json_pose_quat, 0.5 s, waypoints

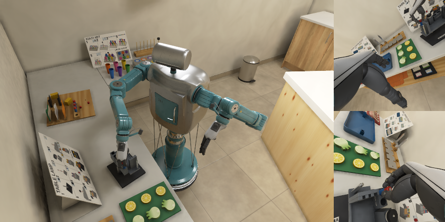R 603 111 169, -1 -5 -100, 83 55 -3, 9, tips 15 33 124, 23 53 125, 6 60 125. L 309 420 302, 0 0 -100, -100 0 0, 96, tips 15 12 123, 21 -106 124, 4 -106 125. Base. Camera 992 698 1129, -59 -47 -66, -65 76 3
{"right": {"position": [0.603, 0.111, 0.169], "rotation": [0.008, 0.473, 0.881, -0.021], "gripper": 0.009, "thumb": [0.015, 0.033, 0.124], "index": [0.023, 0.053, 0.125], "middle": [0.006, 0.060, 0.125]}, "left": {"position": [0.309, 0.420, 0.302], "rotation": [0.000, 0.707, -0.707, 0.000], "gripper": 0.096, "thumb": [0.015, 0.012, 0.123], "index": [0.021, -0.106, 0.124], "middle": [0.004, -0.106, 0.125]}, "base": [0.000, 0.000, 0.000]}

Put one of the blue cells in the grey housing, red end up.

{"right": {"position": [0.603, 0.111, 0.155], "gripper": 0.000, "thumb": [0.014, 0.039, 0.123], "middle": [0.006, 0.054, 0.122]}, "base": [0.000, 0.000, 0.001]}
